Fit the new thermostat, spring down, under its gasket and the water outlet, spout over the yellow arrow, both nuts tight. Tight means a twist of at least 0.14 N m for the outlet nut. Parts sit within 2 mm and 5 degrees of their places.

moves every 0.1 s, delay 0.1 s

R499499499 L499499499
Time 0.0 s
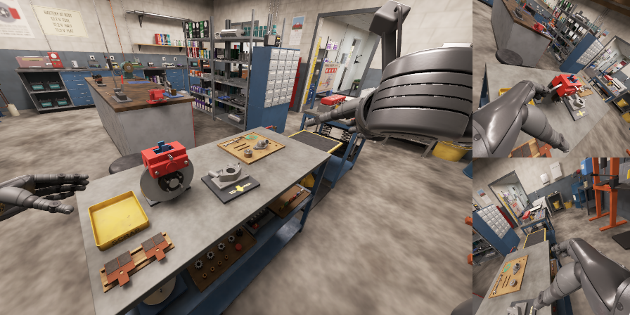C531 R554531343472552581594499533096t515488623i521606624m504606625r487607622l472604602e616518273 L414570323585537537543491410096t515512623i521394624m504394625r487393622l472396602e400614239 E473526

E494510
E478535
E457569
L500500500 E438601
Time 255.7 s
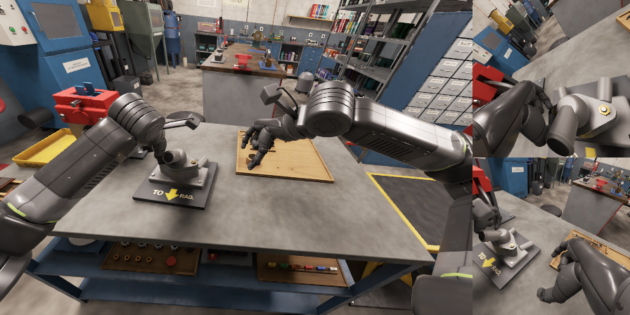C538 R514570341460591493483500599047t515504624i515589624m506543575r490540566l479539560e612543297 L452588353497600506533506406002t518467607i518443608m506456568r490459560l478460555e416573270 E474528

hold
Lt501486492i503514491m500500499l500500499
Lt501485491i503515491
hold
L500500499t501484490i503516489m500500499r500500499l501499499
hold
L500500499500503499500t500483490i503517489m500500499
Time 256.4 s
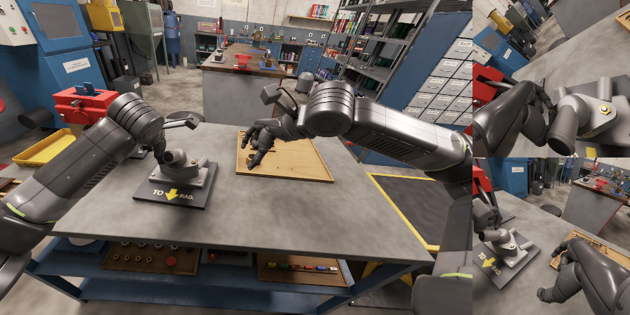C538 R514570341460591493483500599047t515504624i515589624m506543575r490540566l479539560e612543297 L451588353497600506532506406002t518467607i519443608m506456566r490458559l479459553e416573270 E474528

L500500499501507499500t500482489i503518488m500500499r499500499
L500500499501510499500
L500500499500512500500t501481488i504519487m500500499l500500499
L500501499500513500500
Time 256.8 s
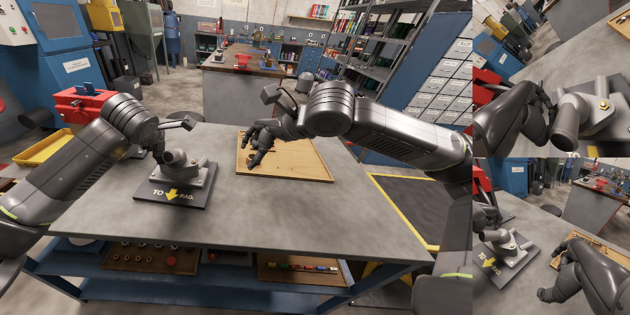C538 R514570341460591493483500599047t515504624i515589624m506543575r490540566l479539560e612543297 L452588353499600506524506403003t519467607i519443609m507456565r490458558l479459553e415574269 E474528

L501501499500513500500t500480487i504520486r500499499
L501501499500512500500
L501501499500512500500t499479486i505521485m500499499r500499499
L501501499500512500500
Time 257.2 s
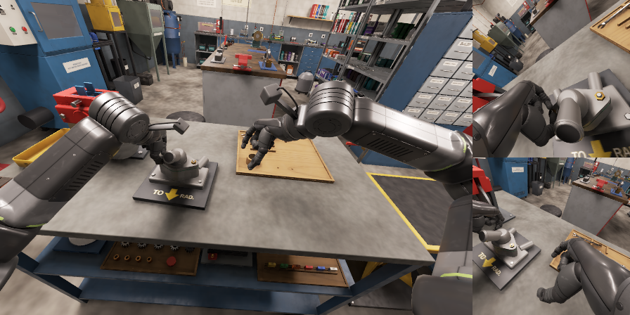C538 R514570341460591493483500599047t515504624i515589624m506543575r490540566l479539560e612543297 L452588353500600506506506400003t521467607i518443609m507455564r490457557l478459552e412575267 E474528

L501501499500513500500t499478485i505522484l500499499
L501501499500513500500
L500501499501513500500
L500501499500512500500
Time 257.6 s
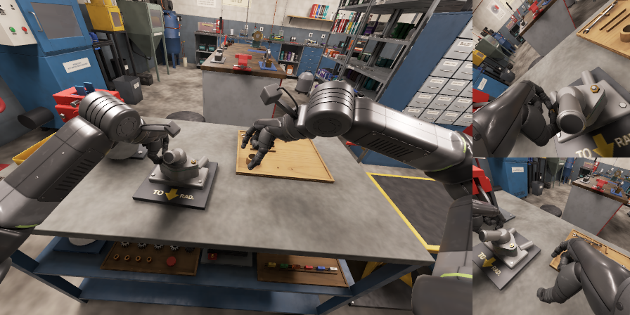C538 R514570341460591493483500599047t515504624i515589624m506543575r490540566l479539560e612543297 L452588353500600506492506401003t521467607i518443609m507455564r490457557l478458551e411575267 E474528

L500501499500512500500i505522483m500500499r500500499e496499498
L500501500500512500500
L500501500500513500500
L500501499500510500500
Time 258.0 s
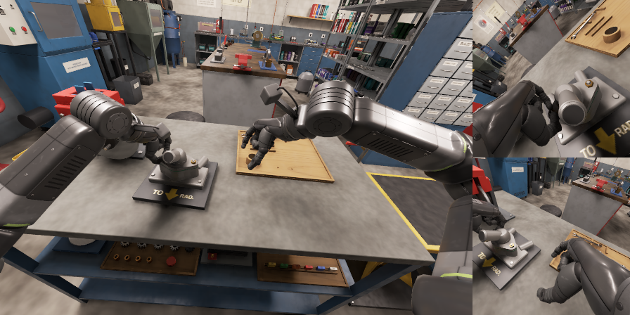C538 R514570341460591493483500599047t515504624i515589624m506543575r490540566l479539560e612543297 L453588353502600506475507403000t522462605i519445608m507455563r490457556l478458551e409575266 E474528

Lt500485492i504520486
L495499497i504519487
hold
L495501498500500500500t501484489i505521484
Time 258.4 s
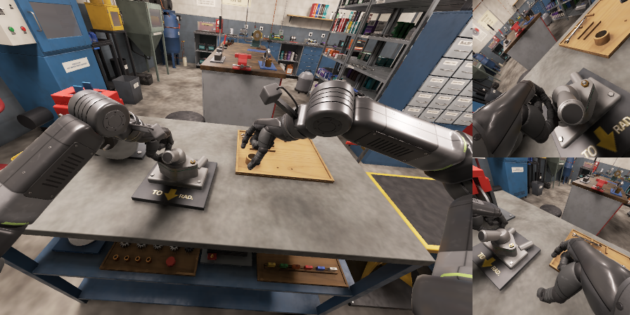C539 R514570341460591493483500599047t515504624i515589624m506543575r490540566l479539560e612543297 L453588353502600506469506405000t520457604i519447608m507455563r490457556l478458551e409575266 E474528

L495501498
hold
L499499499500500500500
Li505521484
Li505520484
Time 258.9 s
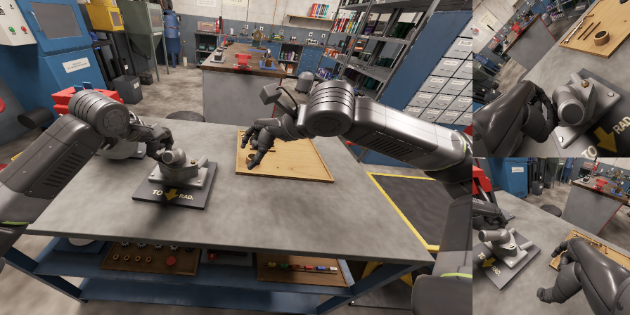C539 R513570341460591493483500599047t515504624i515589624m506543575r490540566l479539560e612543297 L453588354502600506469507405000t520457604i519449607m507455563r490457556l478458551e409575266 E474528

Lt501484487i505518485
Lt501485487i505517485
Lt500486488i504516487
L499498499t499495494i502506493m500501503r500501502l500501501
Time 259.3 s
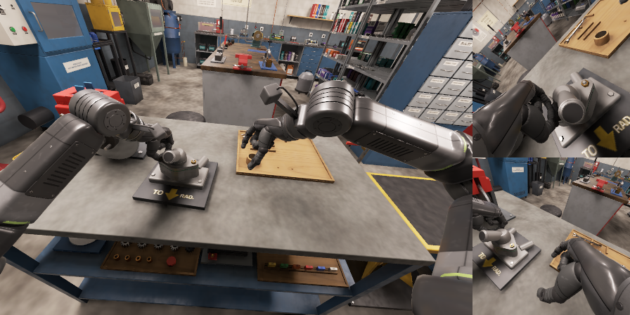C538 R514570341460591493483500599047t515504624i515589624m506543575r490540566l479539560e612543297 L453588354502600506469507405000t520458603i519449606m507455563r490457556l478458551e410574266 E474528

Lt498508500i500491500m500501504r500501504l501502505
L499497498t497516502i498482503m500501510r500502508
L500497498
Lt498512503r500501505l500500502
L500498499t499503501i499498500m500500503l500500502
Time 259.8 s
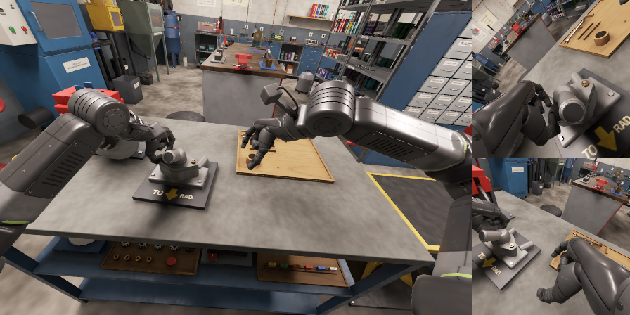C539 R514570341460591493483500599047t515504624i515589624m506543575r490540566l479539560e612543297 L453587353502600506469506405010t518471604i518434608m507456572r490460563l479460556e410574266 E474528

Lt500499500i500501500r500500502
Li500502499l500500502
Lt500498500
L499499499500499500500i500502500
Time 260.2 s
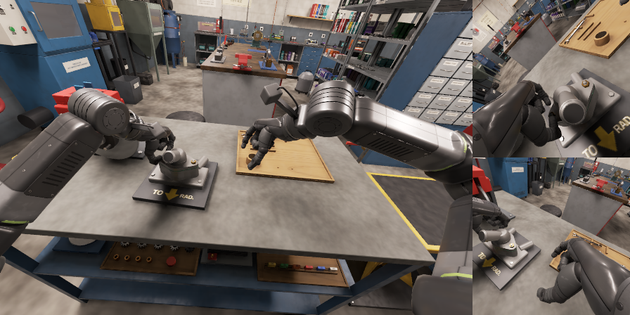C539 R514570341460591493483500599047t515504624i515589624m506543575r490540566l479539560e612543297 L453587353502600506469507405013t518473605i517433608m507456574r490460566l478460558e410574266 E474528

L496499498500497500500l501501501
L494500498500494501500t500499501i500501500
L494501498500492501500
L498501498500492500500
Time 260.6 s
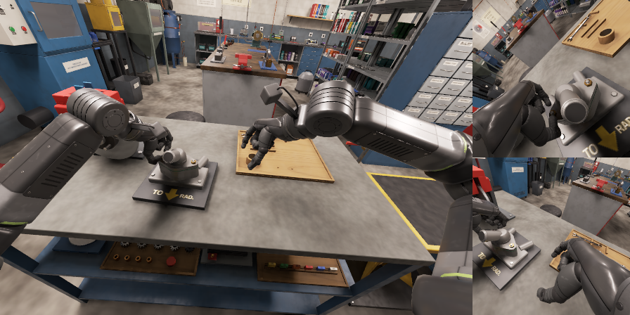C539 R514570341460591493483500599047t515504624i515589624m506543575r490540566l479539560e612543297 L452587353501600506474506404011t517472606i517435608m507456574r490460566l479461559e409574266 E474528

Lt500499500i500501500
L500499498500498500500
hold
hold
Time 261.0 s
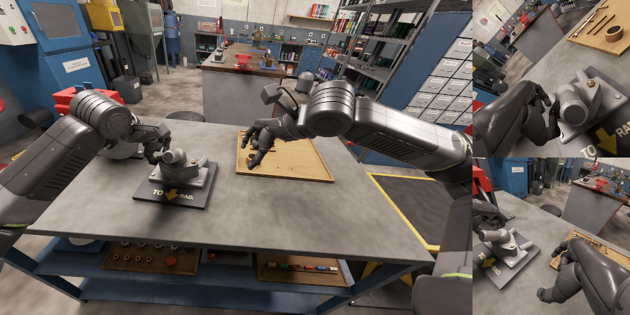C539 R514570341460591493483500599047t515504624i515589624m506543575r490540566l479539560e612543297 L451588353501600506480506402009t517470606i518435608m507456574r490460566l479461559e409575266 E474528

L500499499500507500500
L501500500500514500500
L500501500500519500500
L500500500500518499500
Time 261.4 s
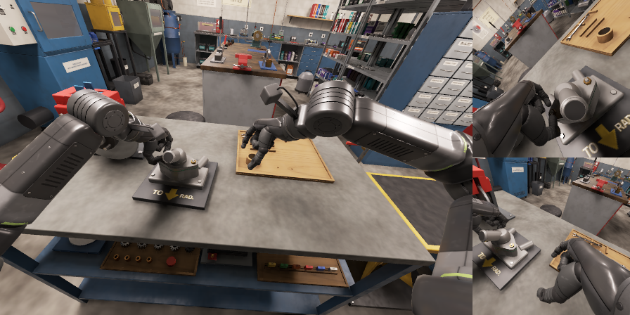C539 R514570341460591493483500599047t515504624i515589624m506543575r490540566l479539560e612543297 L452588353501600506468506405009t517470606i518436608m507456574r490460566l479461559e409575266 E474528

L500499499501512499500
hold
hold
hold
